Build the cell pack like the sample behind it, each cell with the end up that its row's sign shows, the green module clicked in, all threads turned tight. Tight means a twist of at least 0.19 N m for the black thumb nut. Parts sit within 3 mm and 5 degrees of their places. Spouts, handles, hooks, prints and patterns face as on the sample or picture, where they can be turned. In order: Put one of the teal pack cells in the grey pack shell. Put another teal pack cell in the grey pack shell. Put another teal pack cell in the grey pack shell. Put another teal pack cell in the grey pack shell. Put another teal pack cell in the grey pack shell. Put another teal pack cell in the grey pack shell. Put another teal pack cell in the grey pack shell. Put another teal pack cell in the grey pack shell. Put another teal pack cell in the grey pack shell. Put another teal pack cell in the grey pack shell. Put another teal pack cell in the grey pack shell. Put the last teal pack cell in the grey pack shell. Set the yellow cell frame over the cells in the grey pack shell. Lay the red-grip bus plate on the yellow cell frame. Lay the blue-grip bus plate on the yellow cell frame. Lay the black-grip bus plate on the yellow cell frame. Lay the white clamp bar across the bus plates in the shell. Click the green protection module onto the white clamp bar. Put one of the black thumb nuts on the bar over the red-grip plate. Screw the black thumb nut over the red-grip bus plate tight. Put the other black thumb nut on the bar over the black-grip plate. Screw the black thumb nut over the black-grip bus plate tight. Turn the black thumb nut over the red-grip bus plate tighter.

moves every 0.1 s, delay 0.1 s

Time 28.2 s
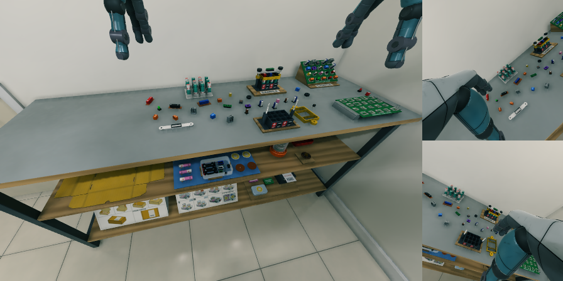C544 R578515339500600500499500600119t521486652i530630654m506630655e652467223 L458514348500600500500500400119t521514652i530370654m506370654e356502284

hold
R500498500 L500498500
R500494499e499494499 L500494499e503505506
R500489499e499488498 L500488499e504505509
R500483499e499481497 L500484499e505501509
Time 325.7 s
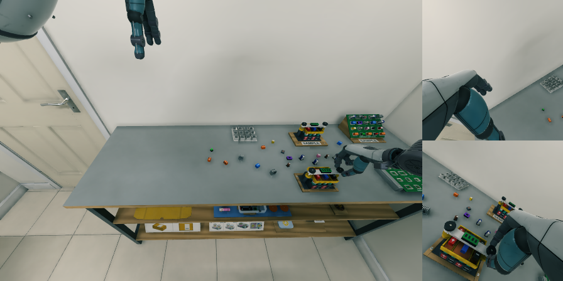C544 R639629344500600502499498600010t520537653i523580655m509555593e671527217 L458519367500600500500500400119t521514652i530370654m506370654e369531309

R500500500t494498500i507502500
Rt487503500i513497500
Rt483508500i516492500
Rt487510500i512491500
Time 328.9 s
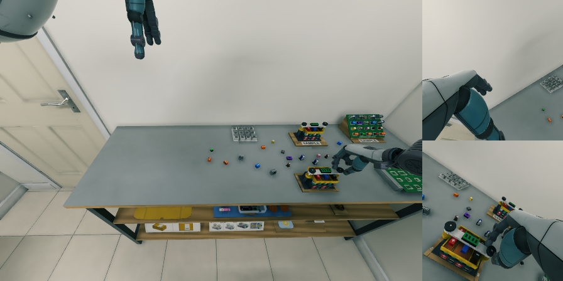C544 R639629344500600502499498600000t507545653i536573654m509555593e671527217 L458519367500600500500500400119t521514652i530370654m506370654e369531309

Rt510502499i494497498
Rt510503499i494496498
Rt509505499
Ri497494498
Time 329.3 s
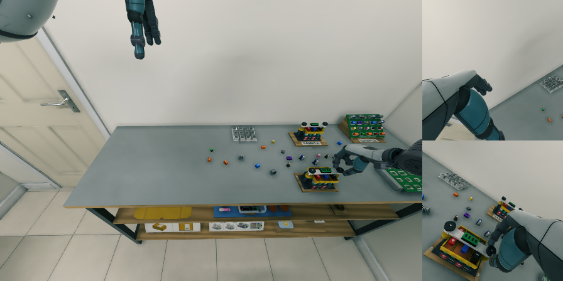C544 R639629344500600502499498600006t513540653i530578655m509555593e671527217 L458519367500600500500500400119t521514652i530370654m506370654e369531309

Rt501496500i499503500
Rt499494500i501505500
Rt498495500i503504500
Rt494499500i506500500
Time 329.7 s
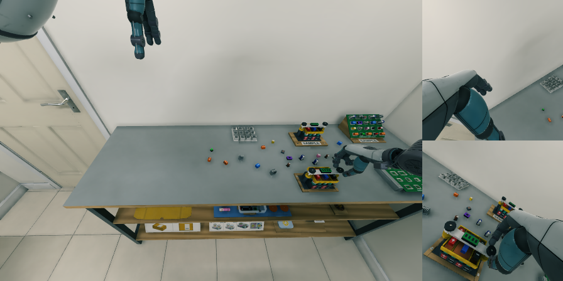C544 R639629344500600502499498600012t514536653i529582655m509555593e671527218 L458519367500600500500500400119t521514652i530370654m506370654e369531309

Rt490504500i510496500
Rt489508500i511493500
Rt492509500i507492500
Rt499509499i502492499
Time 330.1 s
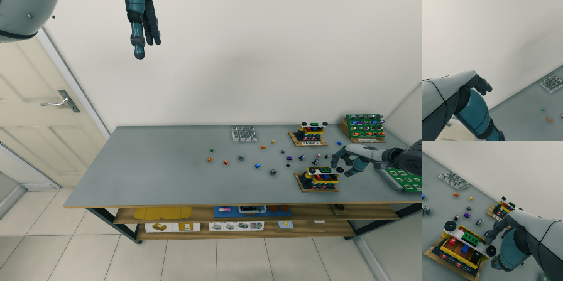C544 R639629344500600502499498600007t503539653i540578655m509555593e671527217 L458519367500600500500500400119t521514652i530370654m506370654e369531309

Rt505509499i496491498
Rt508509499i494491498
Rt507503500i495495499
hold
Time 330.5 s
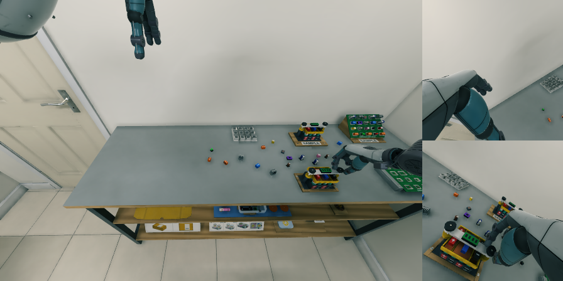C544 R639629344500600502499498600000t505547653i539571654m509555593e671527218 L458519367500600500500500400119t521514652i530370654m506370654e369531309

Rt506503500
Rt506503500i498496498
hold
Rt506503500i497496499
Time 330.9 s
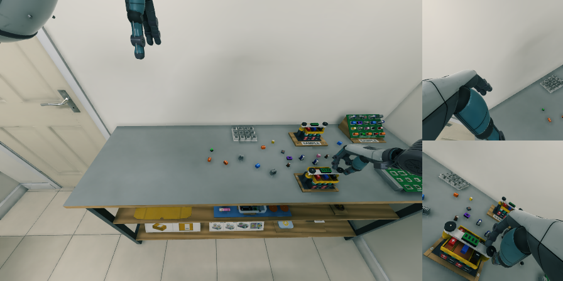C544 R639629344500600502499498600000t506545653i537572654m509555593e671527217 L458519367500600500500500400119t521514652i530370654m506370654e369531309

Ri497496499
Rt506503500
R500501500
Rt503505499
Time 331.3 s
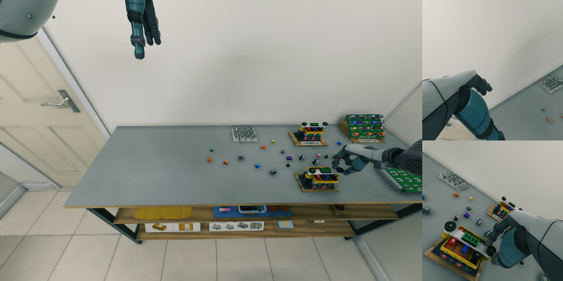C544 R639629344500600502499498600000t508544653i536574655m509555593e671527218 L458519367500600500500500400119t521514652i530370654m506370654e369531309

Rt500501500i501499499
Rt496497500i503503500
Rt497495500i503504500
Rt501493500i498506500
Rt509492500i492507500
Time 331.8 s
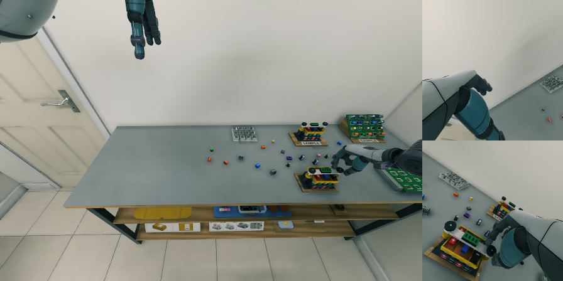C544 R639629344500600502499498600003t505542653i538576655m509555593e671527218 L458519367500600500500500400119t521514652i530370654m506370654e369531309

Rt514493500i487507500
Rt501500500i499500500
Rt500500501i499500500
Rt506497500i496501500m500499500
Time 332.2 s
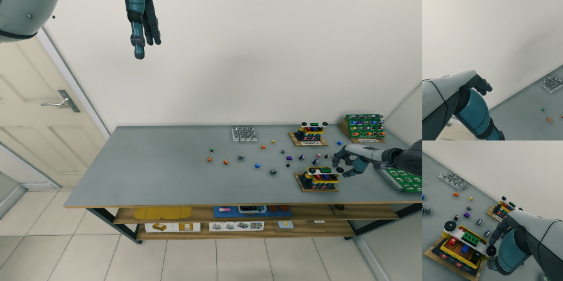C544 R639629344500600502499498600014t515535653i529583655m509555593e671527218 L458519367500600500500500400119t521514652i530370654m506370654e369531309

hold
hold
R500499500499500500500i496501500
R500498501498500500500
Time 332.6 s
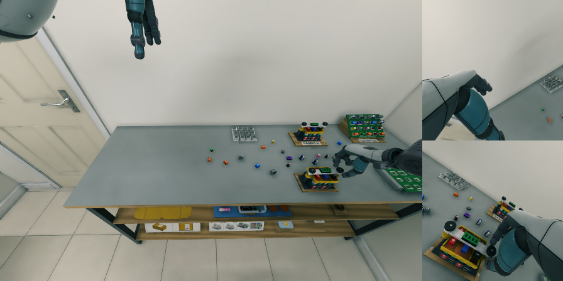C544 R639629344500600502499498600016t521532653i525584655m509554593e671527218 L458519367500600500500500400119t521514652i530370654m506370654e369531309

hold
hold
hold
Rt500504500i500496500
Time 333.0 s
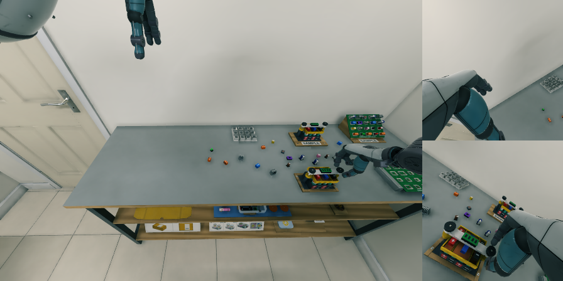C544 R639629344500600500499500600017t521532653i523584655m509554593e671528218 L458519367500600500500500400119t521514652i530370654m506370654e369531309

Rt500505500i500495500
Rt500505500i501495500
Rt500504500i501494500
Rt500499500i500499500
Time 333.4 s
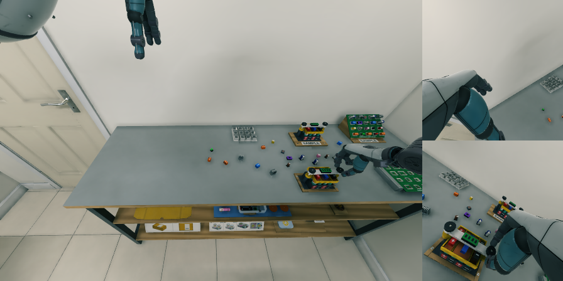C544 R639629344500600500499500600011t521536653i523580655m509554593e671528218 L458519367500600500500500400119t521514652i530370654m506370654e369531309

Rt500503499i500496499m500500499
Rt501507498i501493498m500500496
hold
Ri501493498m500500496
Rt501507499m500500496
Ri501493498m500500496
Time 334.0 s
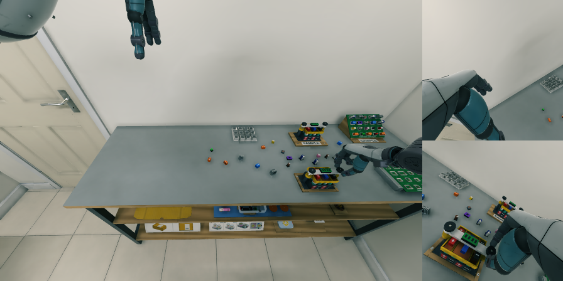C544 R639629344500600500499500600009t521537653i523579655m509554589e671528218 L458519367500600500500500400119t521514652i530370654m506370654e369531309

Rm500500496
hold
Rm500500496
hold
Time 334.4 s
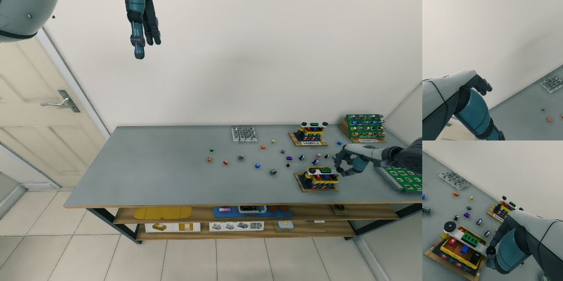C544 R639629344500600500499500600009t521537653i523579655m509554584e671528218 L458519367500600500500500400119t521514652i530370654m506370654e369531309

Rm500500496
hold
Rm500501498
hold
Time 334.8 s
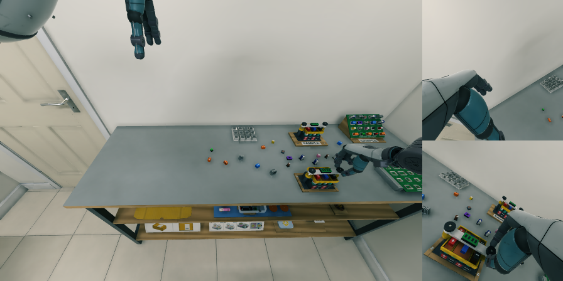C544 R639629344500600500499500600009t521537653i523579655m509554580e671528218 L458519367500600500500500400119t521514652i530370654m506370654e369531309

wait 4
Rt501503499i501497499m500500502
Rt500496500i500504500m500500503
Rt498495500i502504500m500500504
Rt492498500i508502500
Rt486503500i514497500m500500503
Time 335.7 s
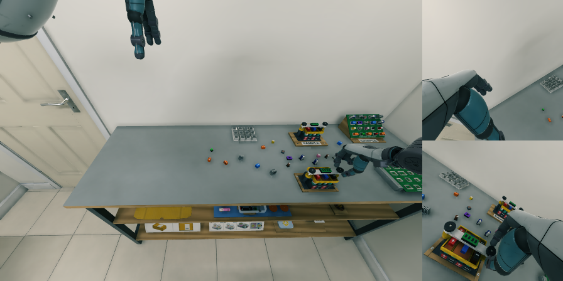C544 R639629344500600500499500600015t521534653i525582655m509555582e671528218 L458519367500600500500500400119t521514652i530370654m506370654e369531309

Rt483508500i515492500
Rt488510500i511491500m500500502
Rt496510500i503491500m500500502
Rt505510500i497491499
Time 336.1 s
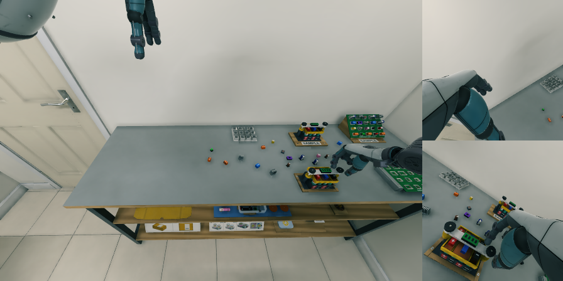C544 R639629344500600500499500600004t503541654i541575655m509555585e671528218 L458519367500600500500500400119t521514652i530370654m506370654e369531309

Rt508509499i494491498
Rt508504500i495495498m500500501
Rt507503500
Rt508502500i495496498
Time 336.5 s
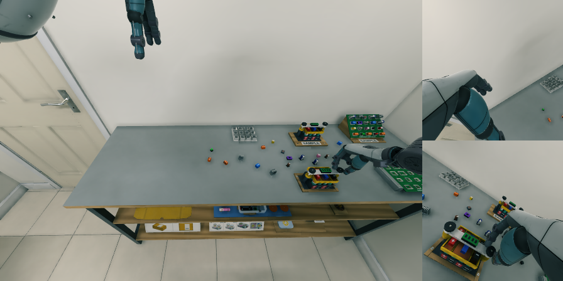C544 R639629344500600500499500600000t506545653i538571655m509555586e671528218 L458519367500600500500500400119t521514652i530370654m506370654e369531309

Rt510502499i495497498
Rt511502499i493497498
Rt512503499i493497498
Rt512505498i493495498m500500501
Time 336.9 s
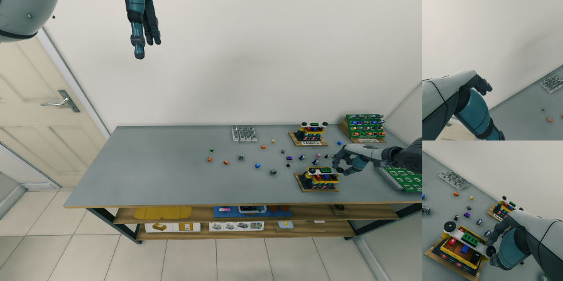C544 R639629344500600500499500600004t511541653i533576655m509555587e671528218 L458519367500600500500500400119t521514652i530370654m506370654e369531309

Rt511506498i494494498
Rt509507498i495493498
Rt504498500i497502500
Rt502496500i499505500
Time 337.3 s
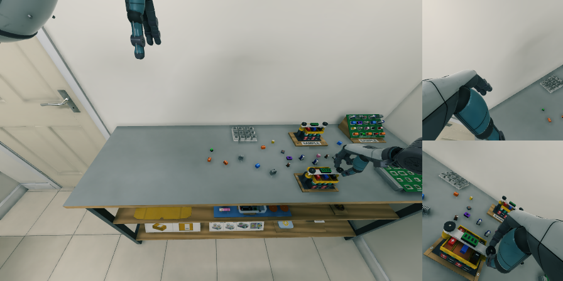C544 R639629344500600500499500600009t520538654i524578655m509555588e671528218 L458519367500600500500500400119t521514652i530370654m506370654e369531309

Rt500495500
Rt495497500i505503500
Rt488502500i511498500
Rt483507500i515493500
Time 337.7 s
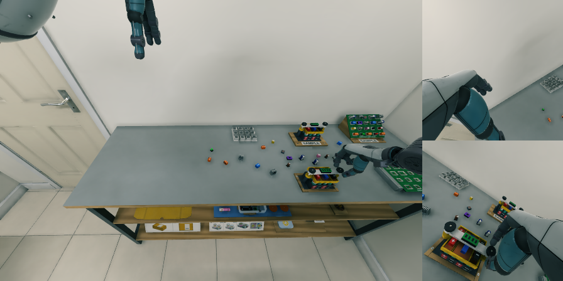C544 R639629344500600500499500600016t519533654i526583655m509555588e671528218 L458519367500600500500500400119t521514652i530370654m506370654e369531309

Rt485510499i514491499
Rt493509499i507491499
Rt502510499i499492498
Rt507509500i494491499
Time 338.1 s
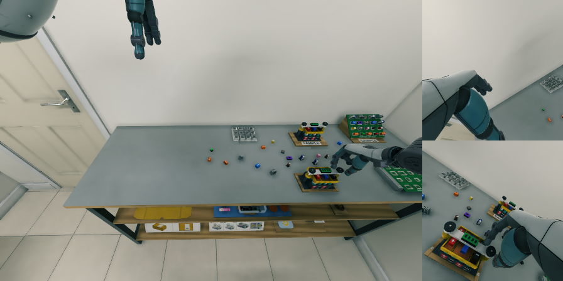C544 R639629344500600500499500600001t503543653i542573654m509555588e671528218 L458519367500600500500500400119t521514652i530370654m506370654e369531309

Rt509506500
Ri496495499
Rt508503500i496496498
Rt509503499i495497497
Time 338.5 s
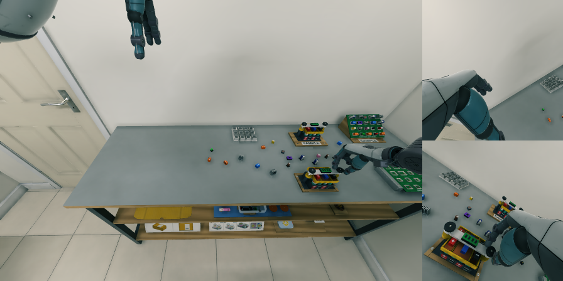C544 R639629344500600500499500600000t506545653i538572655m509555588e671528218 L458519367500600500500500400119t521514652i530370654m506370654e369531309

Rt511503499i494497498
Rt512503499i493497498
Rt512504498i493496498
Rt511505498i493495498
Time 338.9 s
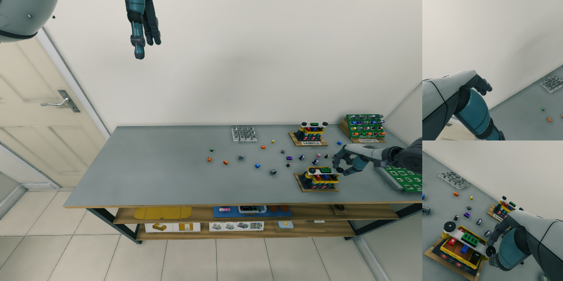C544 R639629344500600500499500600005t513540654i531576655m509555588e671528218 L458519367500600500500500400119t521514652i530370654m506370654e369531309

Rt509506498i494494498
Rt505499500i496501500
Rt503497500i498504500
Rt502495500i500505500
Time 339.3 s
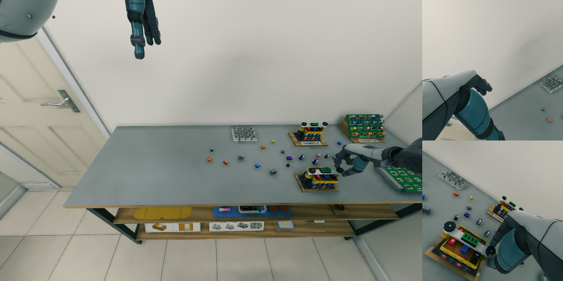C544 R639629344500600500499500600010t520537654i524579655m509555588e671528218 L458519367500600500500500400119t521514652i530370654m506370654e369531309

Rt498496500i503504500
R500500500t491499500i509500500
Rt484505500i514495500
Rt483509500i515491500
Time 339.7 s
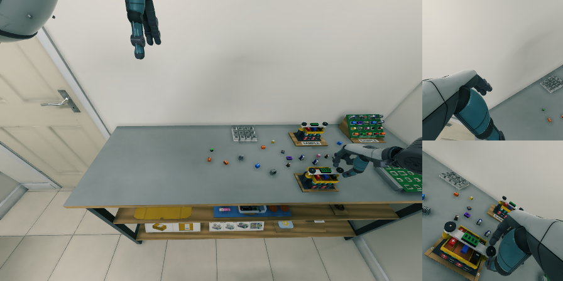C544 R639629344500600500499500600015t516533654i529583655m509555588e671528218 L458519367500600500500500400119t521514652i530370654m506370654e369531309

Rt489510500i509491500
Rt499510499i502491499
Rt506510499i496491498
Rt508509499i494491498
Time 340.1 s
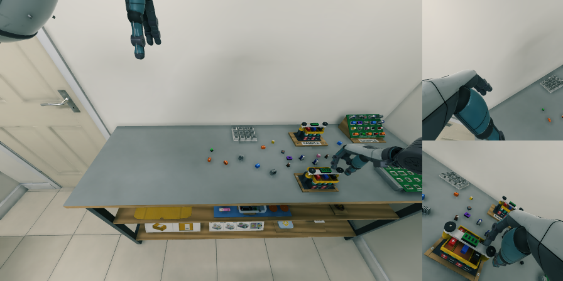C544 R639629344500600500499500600000t504545654i540572655m509555588e671528218 L458519367500600500500500400119t521514652i530370654m506370654e369531309

Rt508504500i496495499
Rt508503500i496496499
Rt509502500i495497498
Rt510502499i494497498
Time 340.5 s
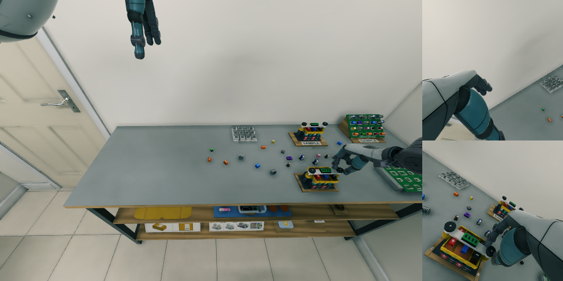C544 R639629344500600500499500600000t507544654i537572655m509555588e671528218 L458519367500600500500500400119t521514652i530370654m506370654e369531309

Rt511503499i493497498
Rt511504498i493496497
Rt511505498i493495497
Rt510506498i494494498
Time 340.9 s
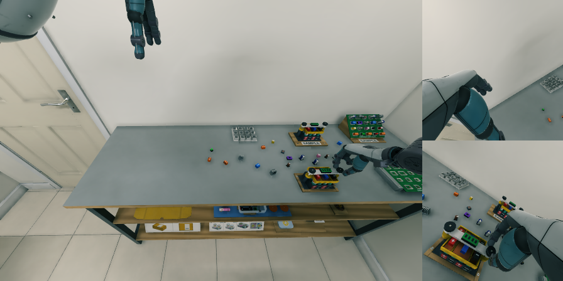C544 R639629344500600500499500600006t514539654i530577655m509555588e671528218 L458519367500600500500500400119t521514652i530370654m506370654e369531309

Rt509507498
Rt504498500i498502500
Rt502495500i499505500
Rt500495500i501505500
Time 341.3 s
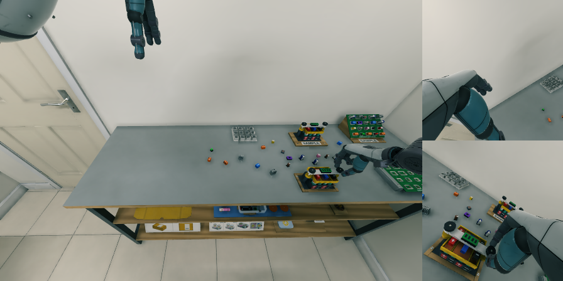C544 R639629344500600500499500600010t521537654i524580655m509555588e671528218 L458519367500600500500500400119t521514652i530370654m506370654e369531309

Rt494498500i506502500
Rt487503500i513497500
Rt483508500i516492500
Rt487510500i512491500
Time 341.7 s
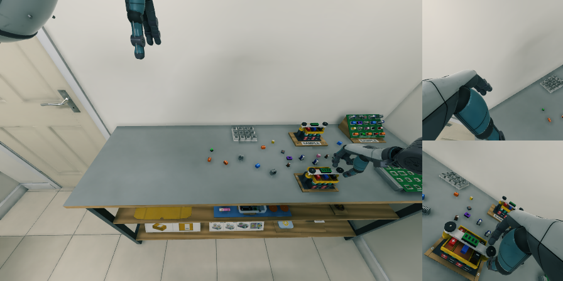C544 R639629344500600500499500600013t512535654i533581655m509555588e671528218 L458519367500600500500500400119t521514652i530370654m506370654e369531309

Rt495510499i505491499
Rt503510499i497491498
Rt507509499i494491498
Rt508504500i495494499
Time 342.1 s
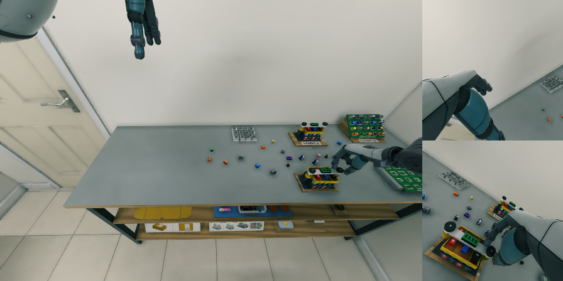C544 R639629344500600500499500600000t505546653i540571654m509555588e671528218 L458519367500600500500500400119t521514652i530370654m506370654e369531309

Ri496496499
Rt508502500i496497498
Rt509502499i495497498
Rt510502499i493497498
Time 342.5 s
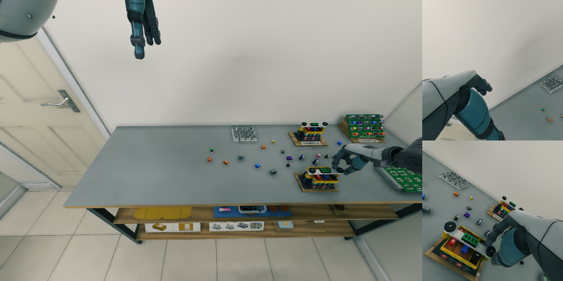C544 R639629344500600500499500600000t507544653i537573655m509555588e671528218 L458519367500600500500500400119t521514652i530370654m506370654e369531309

Rt511503499i492497498
Rt512504499i493496498
Rt511506498i494495498
Rt510507498i496494498
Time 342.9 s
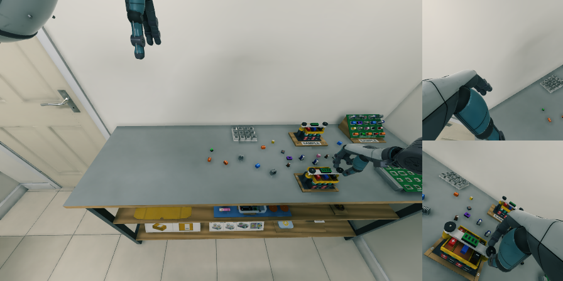C544 R639629344500600500499500600007t515539654i528578655m509555588e671528218 L458519367500600500500500400119t521514652i530370654m506370654e369531309

Rt505499500i496501500
Rt503496500i498504500
Rt501495500i499505500
Rt497497500i504503500
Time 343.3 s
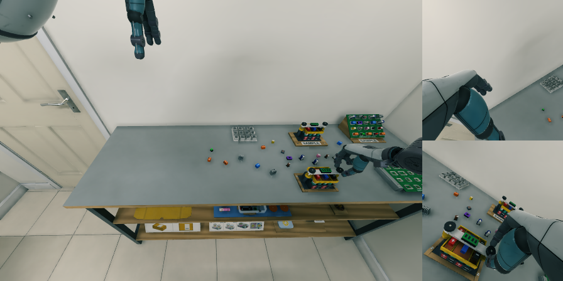C544 R639629344500600500499500600012t521535654i523581655m509555588e671528218 L458519367500600500500500400119t521514652i530370654m506370654e369531309

Rt489501500i510499500
Rt484506500i515494500
Rt485509500i515491500
Rt492509499i509491499
